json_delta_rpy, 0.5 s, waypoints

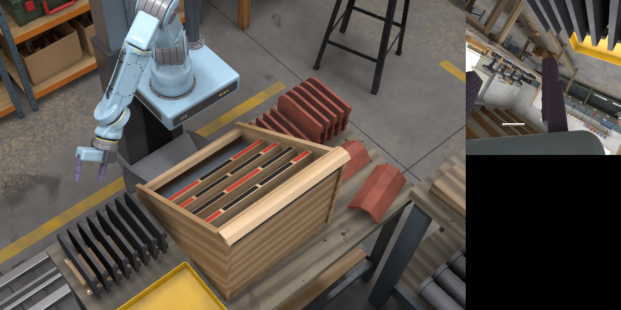R 343 -463 256, 38 -61 -69, 21 79 -58, 62. Base. Camera 1329 -817 1723, -44 39 -81, 64 77 2

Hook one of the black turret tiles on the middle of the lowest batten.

{"arm": {"position": {"x": -4.4, "y": 32.6, "z": -67.7}, "rotation": {"roll": 19.4, "pitch": -12.4, "yaw": 9.0}, "grip": 0.46}}
